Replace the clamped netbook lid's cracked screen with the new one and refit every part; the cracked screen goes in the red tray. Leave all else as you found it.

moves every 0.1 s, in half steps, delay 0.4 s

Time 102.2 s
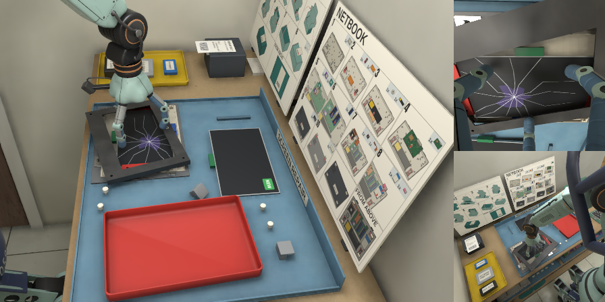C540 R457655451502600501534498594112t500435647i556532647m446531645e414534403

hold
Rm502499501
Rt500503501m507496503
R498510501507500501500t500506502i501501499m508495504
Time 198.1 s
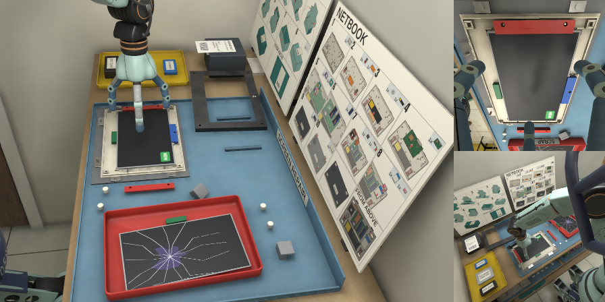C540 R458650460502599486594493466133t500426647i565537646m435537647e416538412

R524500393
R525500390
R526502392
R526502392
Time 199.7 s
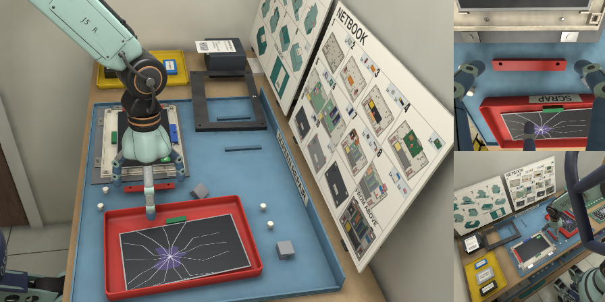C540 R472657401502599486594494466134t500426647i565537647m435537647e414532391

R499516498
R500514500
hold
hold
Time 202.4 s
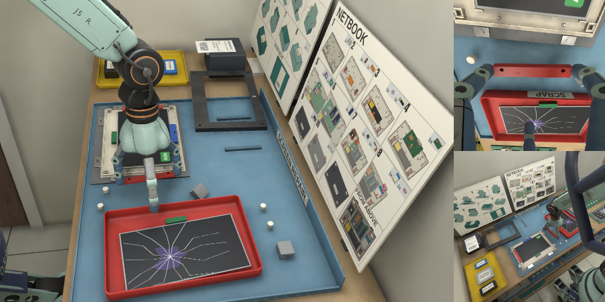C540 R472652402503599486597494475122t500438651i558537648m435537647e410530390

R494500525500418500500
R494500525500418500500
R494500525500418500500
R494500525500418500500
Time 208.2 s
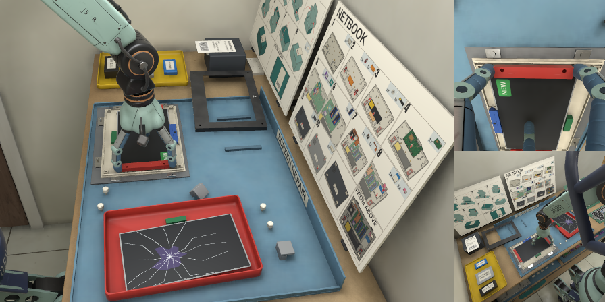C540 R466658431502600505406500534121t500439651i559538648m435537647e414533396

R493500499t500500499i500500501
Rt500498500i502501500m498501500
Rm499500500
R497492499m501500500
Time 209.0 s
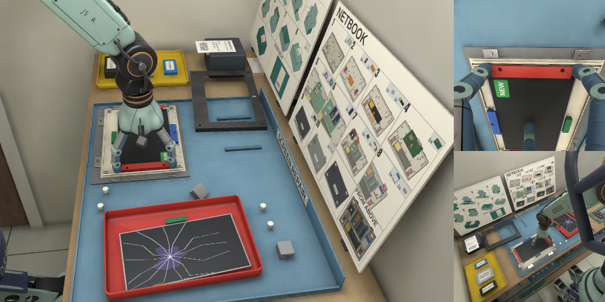C540 R466658431502600505406500534125t500435651i559538648m434538647e414533396

R500492500t500497499i501500500
Rt500492497i503499499
Rt500491496i504499499
R502500504500502500500t500499496i499496499m505497500
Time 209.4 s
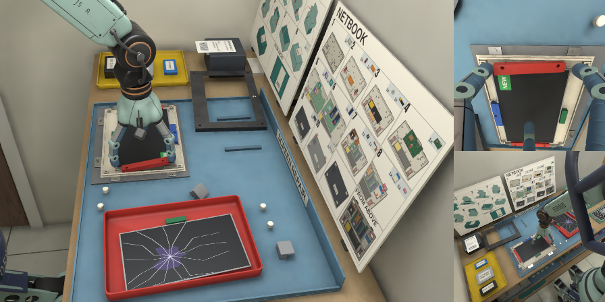C540 R465652430502600505406500534124t500436651i560539648m435537647e410531394

R510500517500512500500t500508498i492494500m510494500
R522500536501526502500t500505499i491494500m510494500
R538500562499542503500i497498500m504498500
R552502581497556504500i497498500m503499500
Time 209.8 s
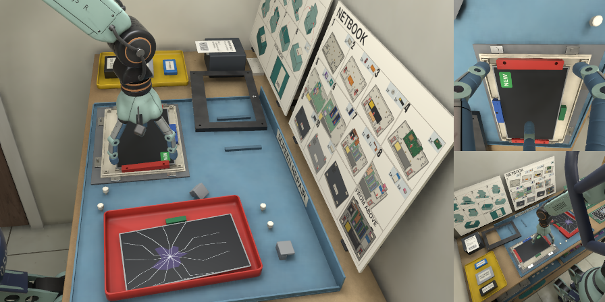C540 R465651430502600505406500534129t500430649i562538647m435537647e410531393

R560502593497564504500
R561500595500568504500t500502500
R561500595502570504500t500501500m501499500
R561500595502568504500t500509500i489493500m512493500
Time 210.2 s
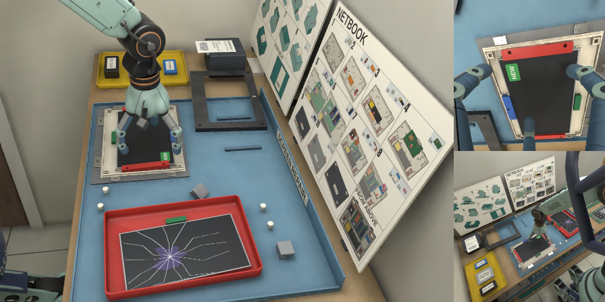C540 R470651438502600504414500551113t500435647i555532647m445532647e415533397

R562500597502568504500t500503500i500500499m500499500
R564500596502570504500t500510500i489494500m511494500
R561500595504568503500t500498500i505503500m494503500
R561500595504566500500
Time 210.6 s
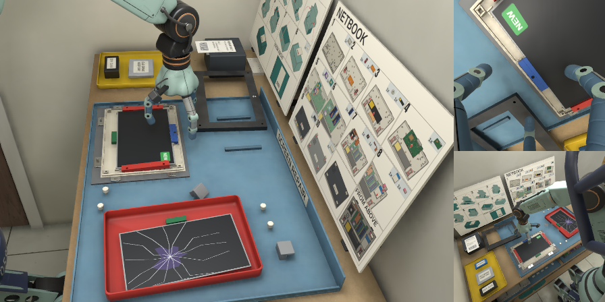C540 R483651458500600502449499586110t500435647i554531647m446531647e427544410

R561500591504566500500
R553502579504558503500
R533516551503536501500
R515530522504514498500
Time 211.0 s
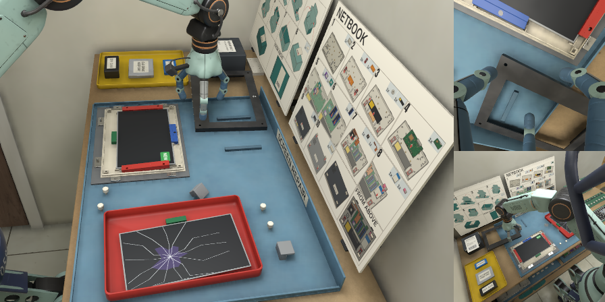C540 R497651479498600502498498600094t500443647i547527647m454527647e437560424

R504520505
hold
R502500499500500500500
hold
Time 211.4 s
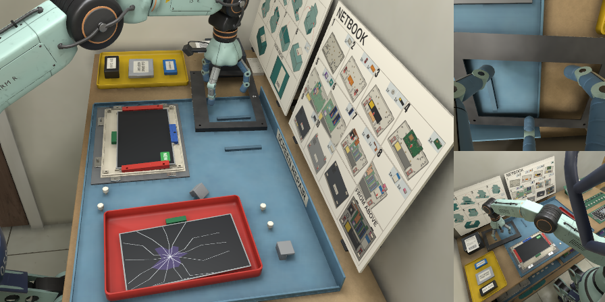C540 R507653495497600504538497593107t500438647i553531647m447531647e444581435

R500500500
R500500500t500495500i505503500m495503500
R500508500t500484500i514508500m486508500
R502516499
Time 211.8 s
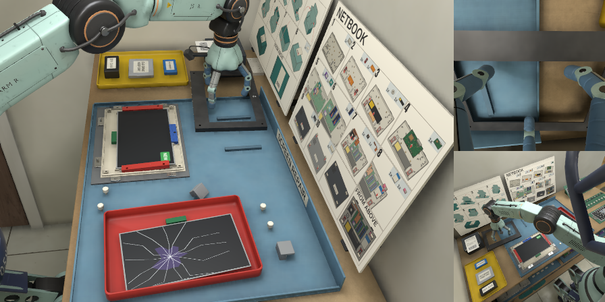C540 R508655496498600505539496592107t500438647i553531647m447531647e445582435

R502512499i509505499
Rt500497499
R500508500i505501499m494503498
Rt500499499
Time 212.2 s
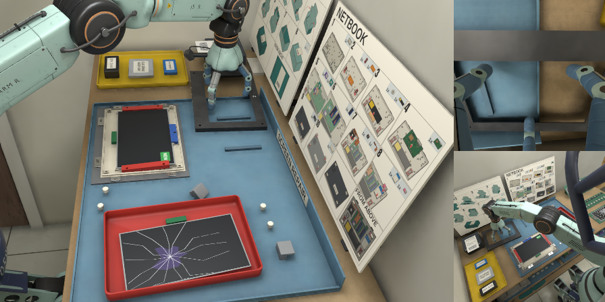C540 R508656496498600505539496592119t500432647i558534647m441534647e445583435

Rt500499499i506501498m493504497
Ri507501498m492504497
Rm491504497
Rt500499500i508500498m490504497
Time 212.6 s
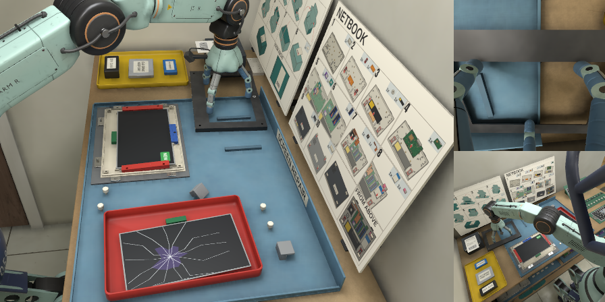C540 R508657496498600505539496592133t500423647i563538648m437537648e445583435

Ri509500497m489504496
R501506502m488505496
R501502502i510500496m488505495
R500496500m487506495
R500488500i512501497m486506495
R500480500t500500501i511501497m487505495
R498470496t500501501i500501500m500499500
R491462491i494500502m507497503
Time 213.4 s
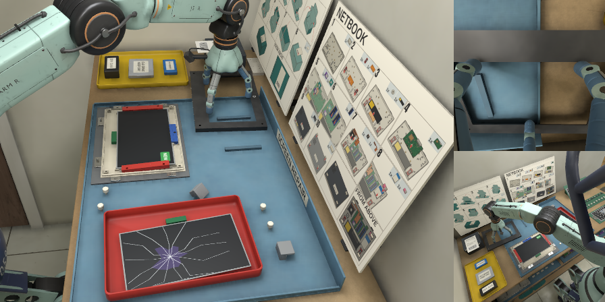C540 R508657496498600505539496592135t500422646i563539647m437537648e445583435

R466472470i493499502m508497503
R439488447497498499500m506498502
R423496432
R423500432497498499500
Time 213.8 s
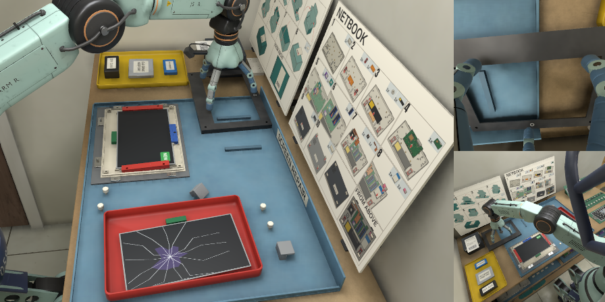C540 R508653495498600505539496592142t500421646i574539644m424542643e445581435

R423500431
R423500432496496502500
R423500432
R423502432496498500500
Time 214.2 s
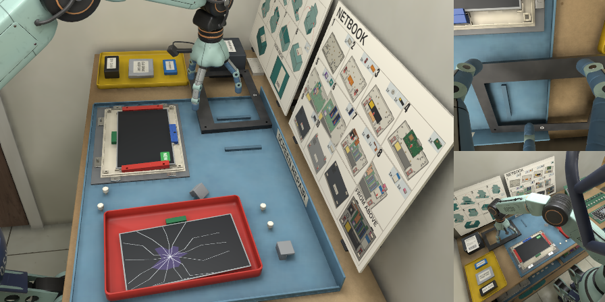C540 R497649486499600504538496592140t500422647i567538646m432539646e437562426

R423500431496498500500
R422500433496498500500
R425500436496498502500
R434502441496498502500
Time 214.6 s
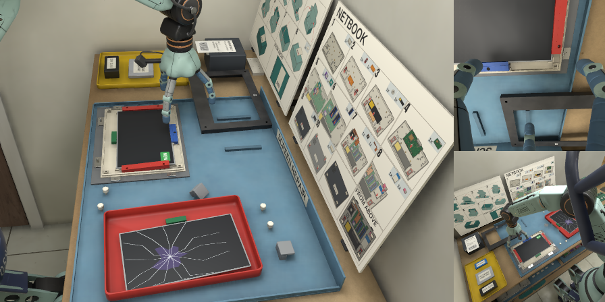C540 R480649471500600503536497593139t500422647i567538646m433539646e426546415

R457516461
R481528484
R496524497
hold
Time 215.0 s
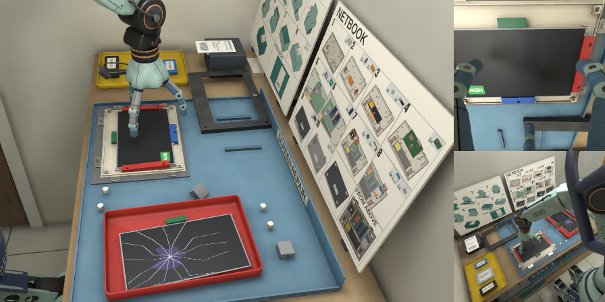C540 R463649456501600501535499594139t500422647i567538646m433539646e415535405

hold
hold
R511488508500498500500t500505499i494497500m506496500
R526480521t500511499i489494500m511493500
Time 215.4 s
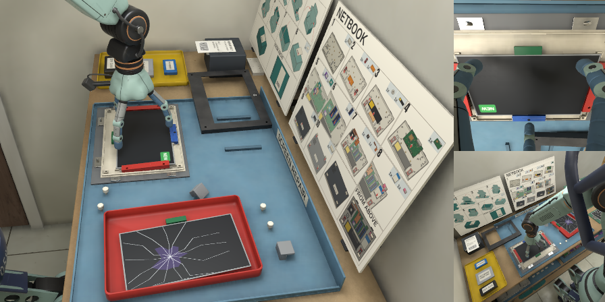C540 R457654451500600500534500594139t500422647i567538646m433539646e413534403

R552486544t500511500i489494500m511494500
R576496566503500501500t500509500i495498500m505498500
R587502576t500506500i496498500m504498500
R588502578503498501500t500506502i483490501m517490501
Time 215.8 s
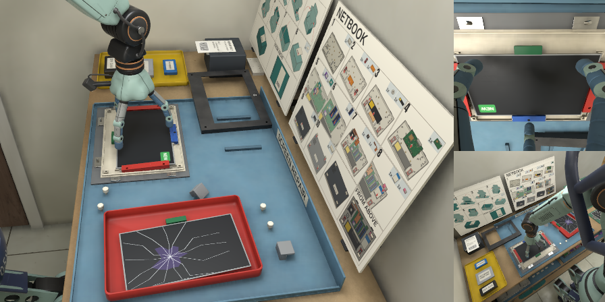C540 R457653451500600500534500594139t500423647i567538646m433539646e414534403

R589500579504498500500t500497500i498498500m502498500
R592500580504498500500t500500499
R593502579t500500499
R591502579504498498500
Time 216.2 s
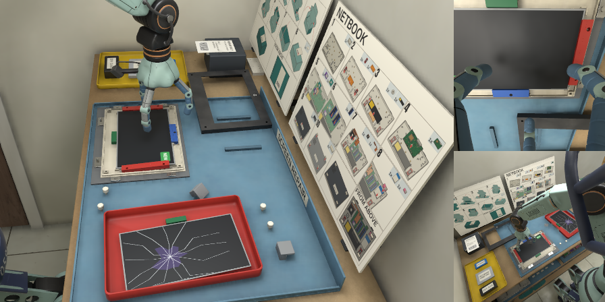C540 R473651464499600501534500594113t500436646i556533646m444533646e422541411

R584502573504498500500i501501500m499501500
R575502564
R552516544504500498500
R524534522
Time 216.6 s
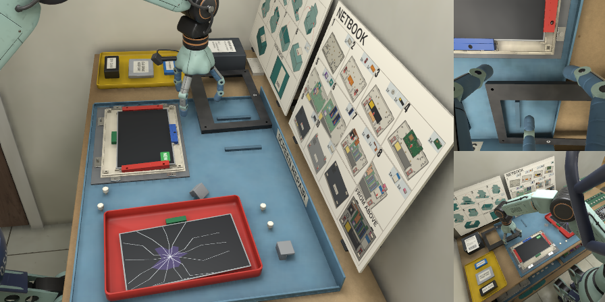C540 R490651479498600502532498595106t500437646i552530647m448530647e435558424

R507528505
hold
hold
R501506502
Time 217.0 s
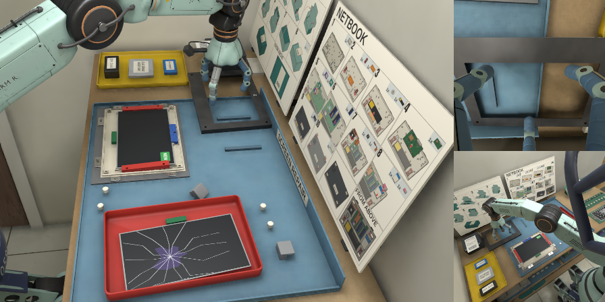C540 R508652495497600504531497595108t500438647i554531647m446531647e445581435

R501512502
R500512500501498497500
R500510500
R500504500500500500500
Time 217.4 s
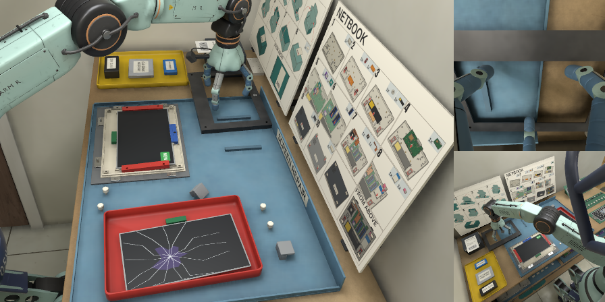C540 R509656495498600505531496595108t500438647i554531647m446531647e445584435

hold
hold
hold
Rt500488500i510506500m490506500
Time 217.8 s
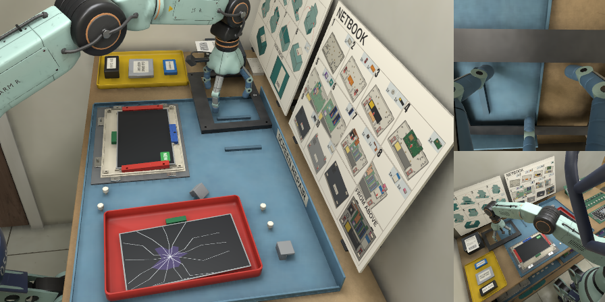C540 R509658495499600506530495595108t500438647i554531647m446531647e445583435

Rt500483500i514508500m486508500
Rt500486500
hold
R500502500t500494499i506502499m491506498
Rt500493498i506502499m489507497
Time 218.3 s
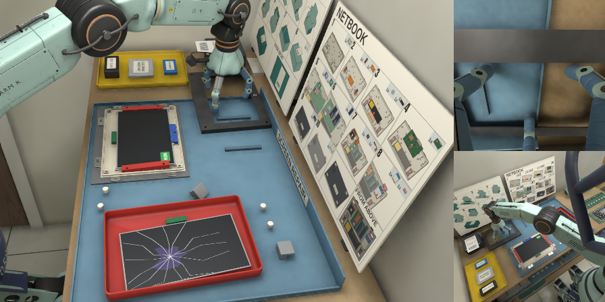C540 R509658495498600505531495595113t500436647i556532647m444532647e446584435

Rt500493497i507502498m488508496
Rt500492497i507501498m486509495
Rm485510494
Rt500490496i508501497m484511493
Rt500489496m482512492
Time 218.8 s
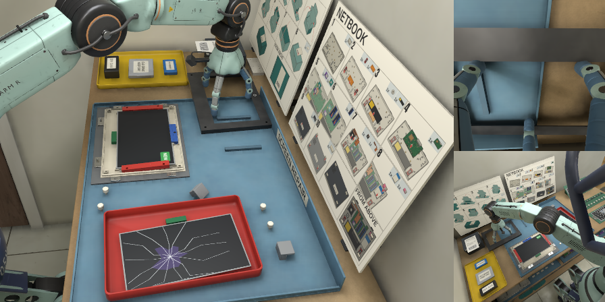C540 R509658496499600505531495595131t500425648i565540648m439534649e445584435

Rt500488496i509501497m481513491
Rm479514490
Rt500490496i510501496m478515489
Rt500490497i510500496m477516488
Ri511500496m475517487
Rt500491497m474518486
Rt500491497i512500496m473519485
R500500500m471519484
R500496500i513500496m470520483
R499490498i514499496m469521482
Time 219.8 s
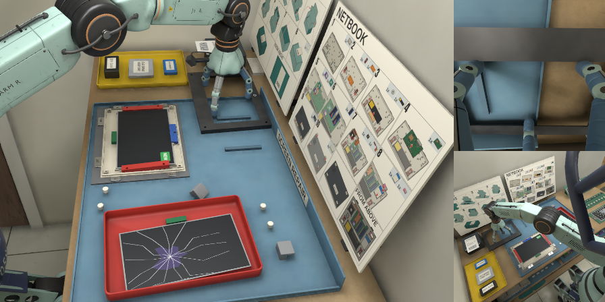C540 R509658496499600505531495595132t500424647i565540647m440534649e445584435

R499484498m467521481
R499484498i514499495m466522479
Rm464522478
Ri515498495m463523477
Rm462523476
Rt500490497i516497495m461523475
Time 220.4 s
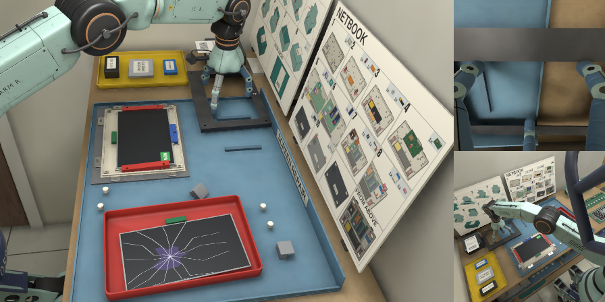C540 R509656495498600505531495595132t500425647i566540647m440535649e445583435

R496488497t500490497i517497494m461524474
R492472493m460524473
R474468479i518496494m459524472
R451480457499502498500
R431492440497502499500i518495494
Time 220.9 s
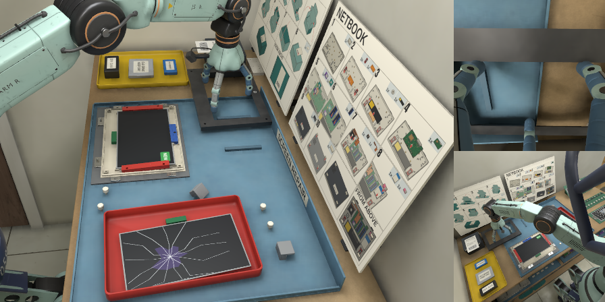C540 R509655495498600505531495595132t500426647i565541647m440535649e445583435

R427498435i519495494
R427500435496500500500
R425500436i520494493
R425500436496502502500
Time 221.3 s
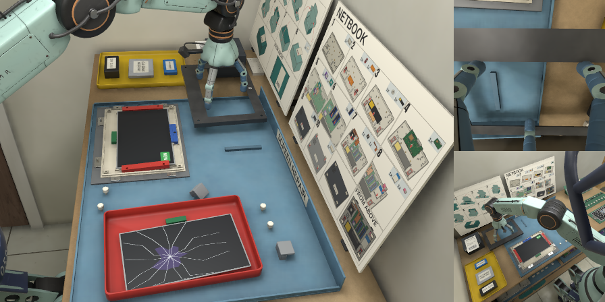C540 R503651490499600505531495595132t500426648i566541647m440536649e441570430

R427500435496502502500m458523472
R427500435496502500500t500489496i521494492
R426498438i521493492
R426498438496500502500i522493492
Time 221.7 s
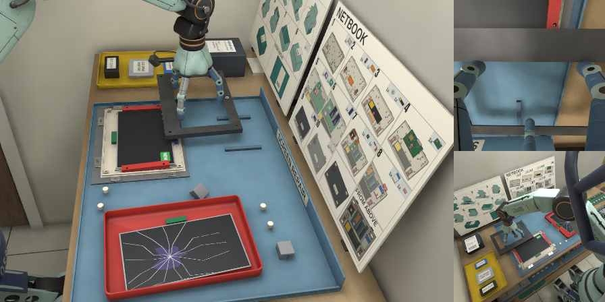C540 R487650476500600504532496595132t500426648i566541647m440536649e430551419

R428498437496500502500
R442508448496502500500i522493492
R463522469t500490497i523493492
R482526486
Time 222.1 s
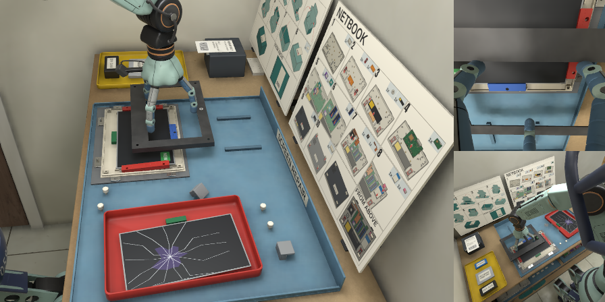C540 R471650462501600502533498594132t500425647i566541647m440535649e420540410

R496514495
Rt500491497i523494491
hold
R500500500
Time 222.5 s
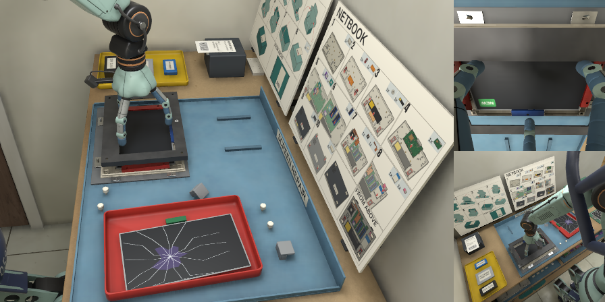C540 R458652452501600500534500594132t500425647i566540647m440535649e413534403

R500502500i524494491
R499506498
R499508498m457523471
R500510500i524494490
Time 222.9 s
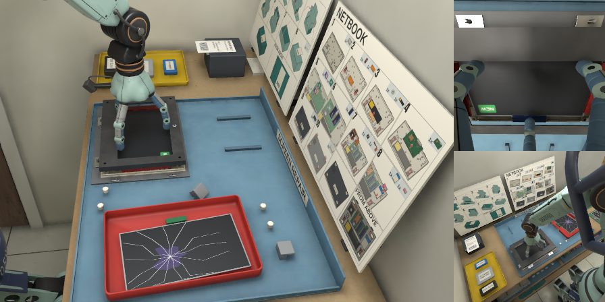C540 R458654451501600499534500594132t500425647i567539647m441535649e414534403

R500510500
R500508500t500492498
R500506500m455523472
Rt500493498i524496490m455522472
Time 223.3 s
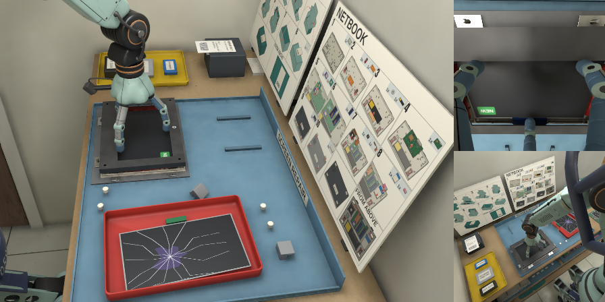C540 R458656451501600499534500594132t500425647i567539647m441535649e414535404

hold
R499502498503500501500
hold
Ri525497490
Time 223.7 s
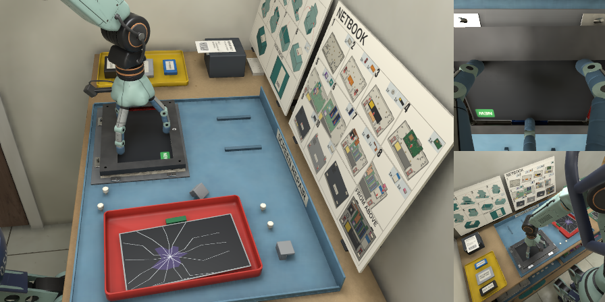C540 R458657451501600499534501594132t500424647i567538647m441535650e415535404

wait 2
R502500499i525497489
R502500499501502502500
R500502500i525498489
R500504500
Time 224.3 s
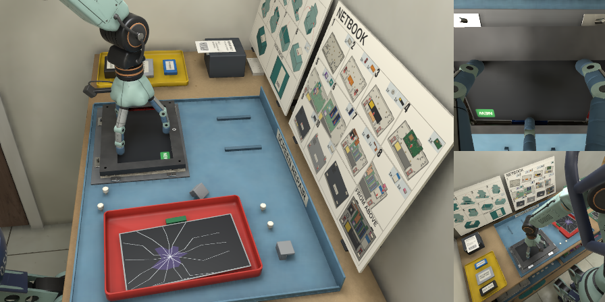C540 R458657451502600499534501594132t500424647i567538647m441535650e415535404

R500506500
Ri526498488
R500506500m455522471
hold
Ri526499488
